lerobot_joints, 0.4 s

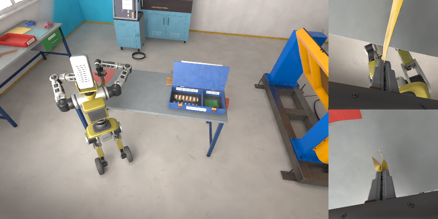R joints 97 44 -82 109 -81 101 103, 409 -166 165, 0 0 -100, -60 -80 0, 2. L joints 101 5 -79 120 -74 95 80, 231 -34 165, 0 0 -100, -59 -80 0, 2. Torso joints 330. Base. Camera -1260 -12 1386, 60 -33 -73, -46 -89 2
{"right_j1.pos": 97.4, "right_j2.pos": 43.9, "right_j3.pos": -81.8, "right_j4.pos": 108.5, "right_j5.pos": -80.6, "right_j6.pos": 101.1, "right_j7.pos": 102.8, "right_grip.pos": 2, "left_j1.pos": 101.0, "left_j2.pos": 5.4, "left_j3.pos": -78.9, "left_j4.pos": 120.2, "left_j5.pos": -74.3, "left_j6.pos": 94.9, "left_j7.pos": 80.0, "left_grip.pos": 2, "t1.pos": 330.3, "forward.pos": 0.0, "left.pos": 0.0, "turn_left.pos": 0.0}

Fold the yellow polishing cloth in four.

{"right_j1.pos": 94.7, "right_j2.pos": 37.5, "right_j3.pos": -84.4, "right_j4.pos": 102.9, "right_j5.pos": -84.1, "right_j6.pos": 99.1, "right_j7.pos": 102.9, "right_grip.pos": 1, "left_j1.pos": 96.6, "left_j2.pos": 13.1, "left_j3.pos": -81.8, "left_j4.pos": 124.0, "left_j5.pos": -78.5, "left_j6.pos": 92.9, "left_j7.pos": 75.3, "left_grip.pos": 0, "t1.pos": 330.3, "forward.pos": 0.0, "left.pos": -0.1, "turn_left.pos": 0.0}
